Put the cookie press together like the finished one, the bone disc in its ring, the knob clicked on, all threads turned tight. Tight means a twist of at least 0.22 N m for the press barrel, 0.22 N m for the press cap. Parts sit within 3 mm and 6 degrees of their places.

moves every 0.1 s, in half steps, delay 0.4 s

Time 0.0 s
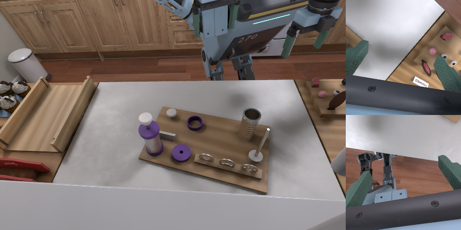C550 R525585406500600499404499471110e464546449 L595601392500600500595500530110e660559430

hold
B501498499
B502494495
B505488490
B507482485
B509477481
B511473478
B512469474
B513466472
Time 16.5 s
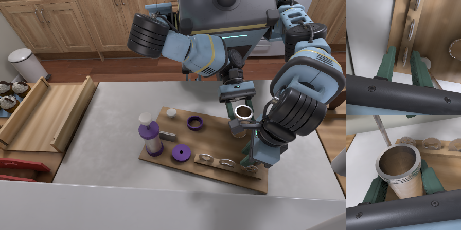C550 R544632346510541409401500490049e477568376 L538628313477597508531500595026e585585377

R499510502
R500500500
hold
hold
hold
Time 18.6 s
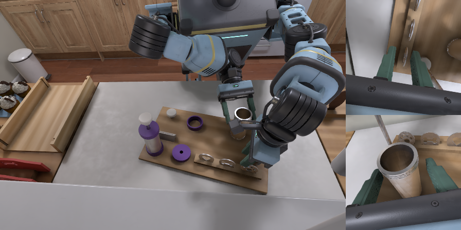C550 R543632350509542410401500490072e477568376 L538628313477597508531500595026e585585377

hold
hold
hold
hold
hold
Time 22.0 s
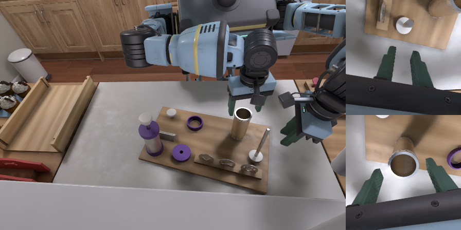C550 R543622350500600499401500490072e470574374 L565622323477597507531500595026e624576380

hold
R500500500500500500500
hold
hold
hold
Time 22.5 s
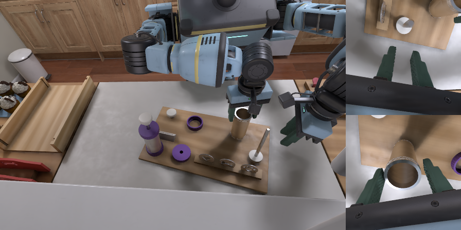C550 R543630350499600500400499490057e469578373 L565622323477597507531500595026e624576380

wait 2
L496492501
L488480498
R500492500500496500500 L474458496
R500478500500490500500 L458434494
R481466501498480499500 L440422492
R448464501498472499500 L422428489501500498500
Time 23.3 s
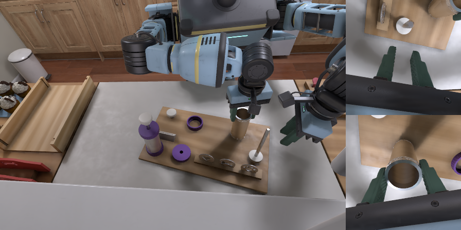C550 R543630350500600500401500490052e469578373 L565620323477597508531500595026e623576380

R414468501500468500500 L416470489
R396472500501468498500e408494522 L422536489
R391476500500466500500e404500527 L439584488
R391476500500466500500e407504532 L453602490
R389476500500466500500e411504538 L462600495
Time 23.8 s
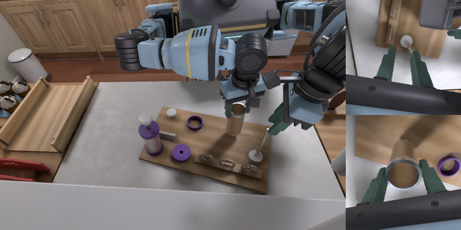C550 R536623351499600499404499473052e465577374 L549603321477597508531500595026e604570380

R389476500500466500500 L468586496
R399478501500468500500 L478564497
R414482501499474502500 L486542498
R435486501499480502500 L492522498
R458490502500486500500 L498508499
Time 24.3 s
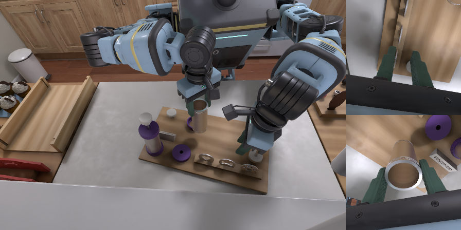C550 R506616351500600500417500444052e439577382 L535626319478597508531499595026e592580377

R477494499
R492498500500498500500
hold
hold
L500510500
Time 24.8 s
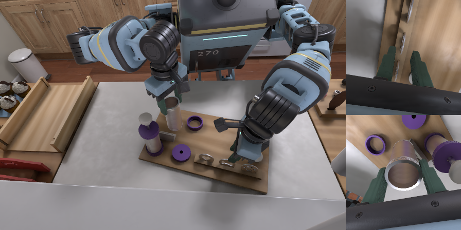C550 R487612352500600500430500429052e425580391 L532634319478597508531500595026e590585376

L501524498
L498534499
L496534501498500501500
L495530503
L495524503500500500474
hold
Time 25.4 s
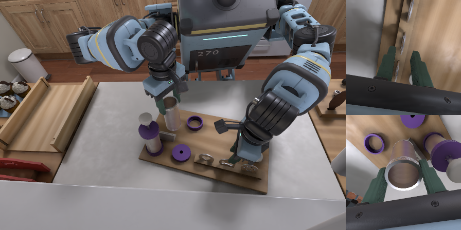C550 R487612352500600500430500428052e424580391 L532637319478597508531499595026e590587376

L498504499
hold
hold
hold
L500498500
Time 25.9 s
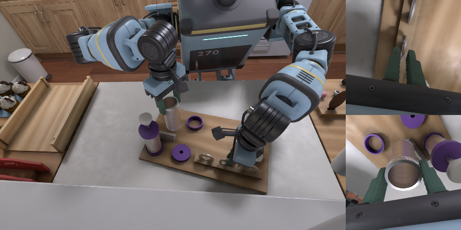C550 R487612352500600500430500429052e424580391 L531644319477597507531500595004e591590375

L500488500
L500474500
L499462504500498500500
L495458511503492503500
L486464527510468514500e542476500
L479472542520444525500e577476500
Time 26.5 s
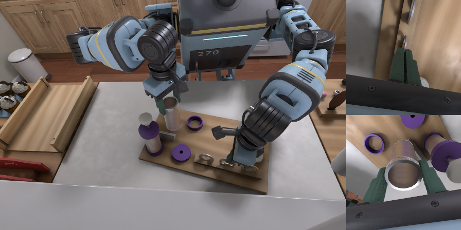C550 R487612352500600500430500429052e424580391 L531642319477597508531500595002e591590375

L476476553526428533500
L469474560529422536500
L468478563529420536500
L469482562529420534500
L472486558527426533500e557456526
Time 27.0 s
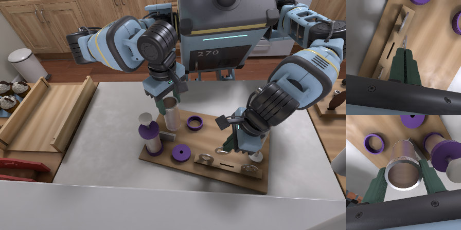C550 R487612352500600500430500429052e424580391 L527633326463593508502492600002e599584376

L473490555526430533500e529426534
Re501492502 L477498547523436528500e496402541
L480508544522444523500e461390547
L480514544520450523500e414374562
R500500500 L485512535517458520500e393386570
